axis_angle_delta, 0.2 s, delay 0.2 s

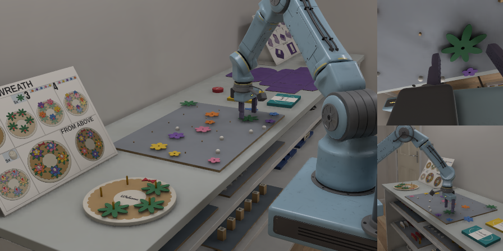R 496 -341 38, 0 1 -100, -15 -99 -1, 72. Base. Camera -146 1094 563, 49 -81 -34, -86 -51 -3

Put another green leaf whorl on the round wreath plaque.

position: -0.1 0.0 -1.6; rotation: 0.04 -0.39 -0.92 0.1
